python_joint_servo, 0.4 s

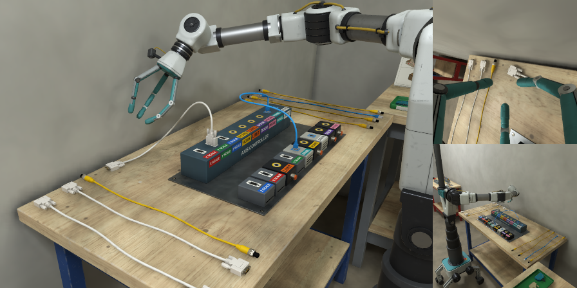R joints 91 31 -101 57 -50 53 -59, 759 -25 151, 23 62 -75, -26 -71 -66, 47, tips 0 -30 200, 26 15 200, -26 15 200. Torso joints 369. Base. Camera -15 709 532, 52 -75 -41, -82 -57 0
arm.servo_j([1.585, 0.540, -1.768, 0.990, -0.864, 0.928, -1.026])
arm.gripper.move(0.047)
arm.move_thumb(0.000, -0.030, 0.200)
arm.move_index(0.026, 0.015, 0.200)
arm.move_middle(-0.026, 0.015, 0.200)
torso.move(0.369)
base.move(0.000, 0.000, 0.000)

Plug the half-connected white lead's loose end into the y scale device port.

arm.servo_j([1.264, 0.594, -1.605, 1.075, -0.778, 0.565, -1.200])
